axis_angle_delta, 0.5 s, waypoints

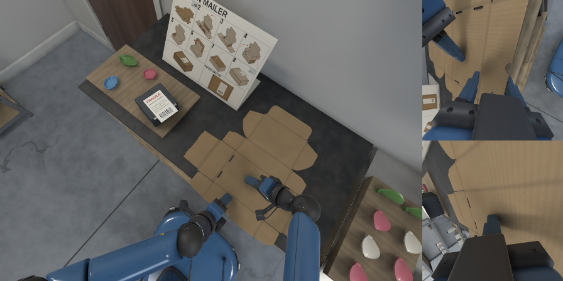R 485 61 16, 4 65 -76, 3 -76 -65, 0. L 360 86 12, 61 -14 -78, -79 -1 -61, 57. Base. Camera 308 146 726, 28 16 -95, 61 -79 5

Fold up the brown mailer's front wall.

right position: -0.3 0.0 -0.7; rotation: -0.64 0.75 0.18 0.8
left position: 2.5 0.0 4.5; rotation: -0.77 -0.07 -0.64 3.9; gripper: 5.6
base: 0.0 0.0 0.0
